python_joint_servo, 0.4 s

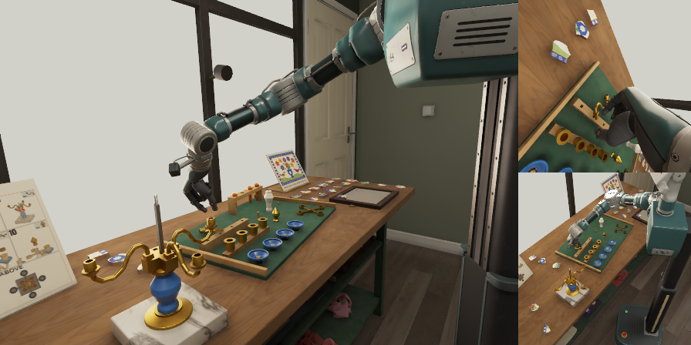R joints 63 35 -90 82 44 -85 69, 550 -199 147, -39 -25 -89, 88 -39 -28, 15, tips 15 26 124, 15 68 125, 6 43 74, -10 40 66, -21 39 60. Torso joints 892. Base. Camera 248 553 399, 19 -96 -19, -98 -18 -4
arm.servo_j([1.107, 0.603, -1.576, 1.426, 0.759, -1.491, 1.211])
arm.gripper.move(0.015)
arm.move_thumb(0.015, 0.026, 0.124)
arm.move_index(0.015, 0.068, 0.125)
arm.move_middle(0.006, 0.043, 0.074)
arm.move_ring(-0.010, 0.040, 0.066)
arm.move_little(-0.021, 0.039, 0.060)
torso.move(0.892)
base.move(0.000, 0.000, 0.000)

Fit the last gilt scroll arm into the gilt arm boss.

arm.servo_j([1.097, 0.539, -1.547, 1.175, 0.858, -1.535, 1.299])
arm.move_thumb(0.015, 0.026, 0.125)
arm.move_ring(-0.010, 0.040, 0.067)
torso.move(0.890)
